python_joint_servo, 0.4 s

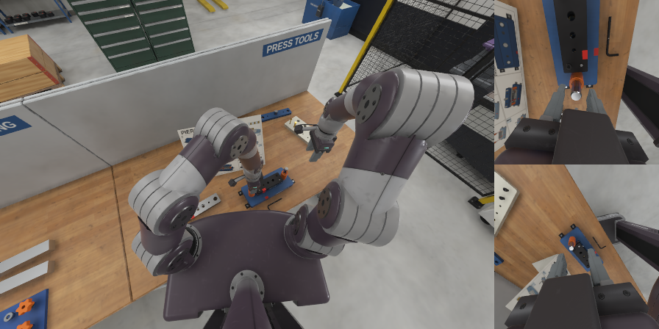R joints 20 1 25 111 0 42 72, 356 -300 314, 0 0 -100, -100 4 0, 43. L joints -44 29 34 100 0 15 -37, 309 -56 134, 1 -1 -100, -99 -15 -1, 43. Torso joints 856. Base. Camera 9 -8 866, 50 -4 -86, -9 -100 0
right.servo_j([0.354, 0.025, 0.440, 1.939, -0.006, 0.734, 1.259])
right.gripper.move(0.043)
left.servo_j([-0.775, 0.511, 0.597, 1.752, 0.007, 0.265, -0.650])
left.gripper.move(0.043)
torso.move(0.856)
base.move(0.000, 0.000, 0.000)

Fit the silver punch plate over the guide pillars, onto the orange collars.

left.servo_j([-0.775, 0.398, 0.548, 1.809, 0.005, 0.374, -0.647])
